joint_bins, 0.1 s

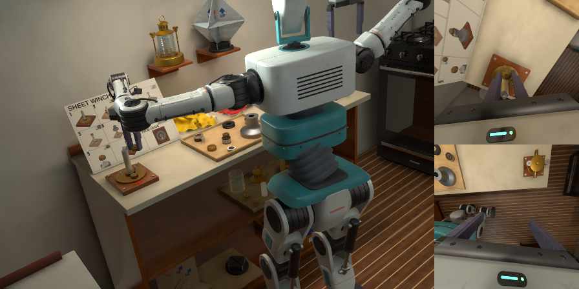R joints 7 120 24 104 -52 109 -155, 311 -401 1218, 0 0 -100, 0 -100 0, 128. L joints 82 87 -77 95 90 -95 -37, 387 528 972, 0 0 -100, -71 -71 0, 28. Torso joints 381. Base. Camera -1112 752 1648, 84 -31 -44, -40 -90 -13

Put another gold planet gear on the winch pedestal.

128 128 128 128 128 128 128 255 126 129 127 125 128 131 122 0 128 128 128 128
